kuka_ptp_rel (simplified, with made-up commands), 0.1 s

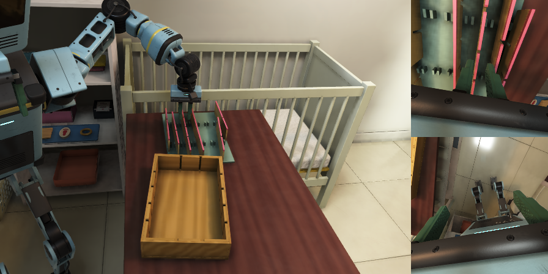R joints 152 5 -67 84 121 -115 93, 365 21 404, 0 0 -100, 0 -100 0, 110. L joints 74 130 -68 111 -68 66 -54, 206 641 108, -2 0 -100, -59 -81 1, 22. Torso joints 353. Base. Camera 1026 -36 772, -58 57 -58, 66 75 7

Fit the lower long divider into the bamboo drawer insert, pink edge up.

R: PTP_REL {A1 0.03, A2 -0.02, A3 0.01, A4 -0.06, A5 0.00, A6 -0.03, A7 -0.03}
L: PTP_REL {A1 0.56, A2 -0.35, A3 -0.38, A4 -0.26, A5 -0.42, A6 0.23, A7 0.88}
